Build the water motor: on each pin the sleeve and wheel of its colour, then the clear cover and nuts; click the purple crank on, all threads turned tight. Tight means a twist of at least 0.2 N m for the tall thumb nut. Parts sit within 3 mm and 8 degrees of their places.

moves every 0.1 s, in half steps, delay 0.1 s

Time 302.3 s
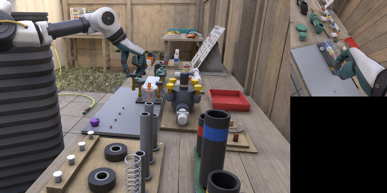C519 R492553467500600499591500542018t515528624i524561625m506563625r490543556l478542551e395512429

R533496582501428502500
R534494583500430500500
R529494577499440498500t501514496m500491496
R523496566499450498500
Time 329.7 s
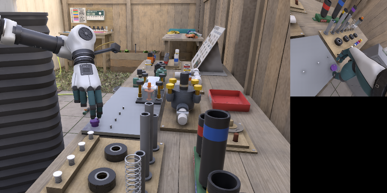C519 R465567407500600500531500405040t515519624i524574625m506574625r490540566l479539560e382497408

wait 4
R502496506
hold
hold
R501498502
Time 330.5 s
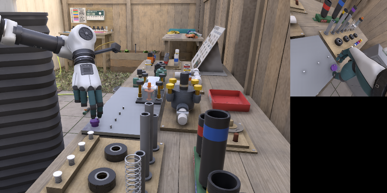C519 R465567408500600500531500405040t515519624i524574625m506574625r490540566l479539560e382497409

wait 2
R498504501
R496512501
R496522501
R498524501
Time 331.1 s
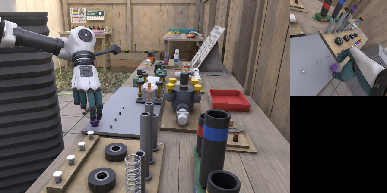C519 R465569407500600500531500405040t515519624i524574625m506574625r490540566l479539560e381498409

R501520502
R501512502
R501506504
R501502502
